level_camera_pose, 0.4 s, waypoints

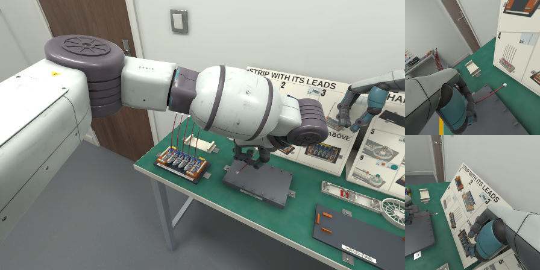R 438 329 480, -22 95 -22, -22 17 96, 15, tips 21 40 153, 30 75 154, 6 75 154. L 146 467 446, 0 100 0, 81 0 -58, 0, tips 24 -50 133, 28 -65 135, 9 -55 80. Base. Camera 525, 0 61 79, 100 0 0
R609582370478595478478517596015t500500500i500500500m500500500 L537617362500600500581500442000t500500500i500500500m500500500 B500500500

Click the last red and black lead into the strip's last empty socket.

R609582370478595478478517596014i500501500 L524605354523596513571493430000t501496497i501505497m500499499
